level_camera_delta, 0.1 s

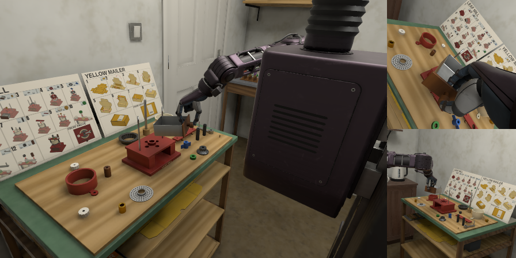R -1 308 699, 0 100 0, -98 0 20, 24, tips 12 20 104, 20 56 106, 5 57 105, -8 35 47, -18 35 43. Base. Camera 523, 2 43 90, 100 -5 0

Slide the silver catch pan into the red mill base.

R512539481499520500485t501520494i499488497m500489495r500499501l500500500 B500500500
